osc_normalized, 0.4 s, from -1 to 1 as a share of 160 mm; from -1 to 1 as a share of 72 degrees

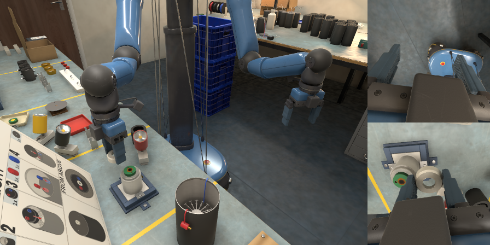R 656 -276 121, 1 0 -100, -80 -60 -1, 46. L 524 365 93, 0 0 -100, 0 -100 0, 94. Base. Camera 1173 -142 560, -82 10 -56, 13 99 -1

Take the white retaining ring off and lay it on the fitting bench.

[-0.526, -0.109, -0.298, -0.002, 0.001, 0.110, 0.20, 0.000, 0.000, 0.000, 0.000, 0.000, 0.000, -1.00, 0.000, 0.000, 0.000]
